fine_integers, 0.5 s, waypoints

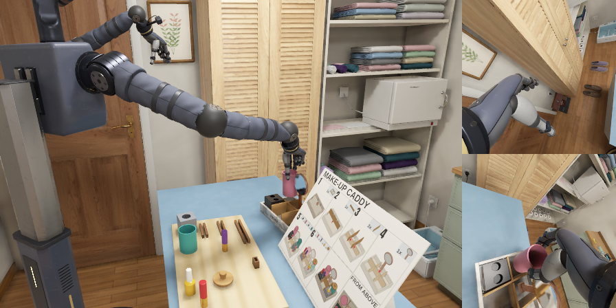R 513 -632 160, 2 -3 -100, 99 11 2, 51, tips 16 13 124, 24 79 125, 6 78 125, -10 43 56, -22 41 51. L 591 41 577, 0 0 -100, -100 0 0, 96, tips 15 12 123, 21 -106 124, 4 -106 125, -13 -107 122, -28 -104 102. Base. Camera -603 -1008 632, 82 47 -32, 49 -87 -3
51252,-63235,15990,20686,23190,-145,5090,1563,1285,12441,2369,7928,12544,607,7823,12543,-1008,4273,5625,-2198,4148,5098,59052,4090,57673,22219,-22207,-6,9600,1511,1199,12309,2106,-10567,12423,400,-10621,12529,-1251,-10687,12155,-2813,-10439,10221,0,0,0

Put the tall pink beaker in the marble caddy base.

51156,-63347,12470,20925,23456,105,3553,1562,2182,12341,2286,7418,12466,607,7214,12437,-1071,4308,5679,-2170,4171,5165,59033,4099,57674,22218,-22206,-2,9600,1511,1198,12309,2106,-10567,12423,400,-10621,12529,-1251,-10687,12155,-2813,-10439,10221,1,1,-1
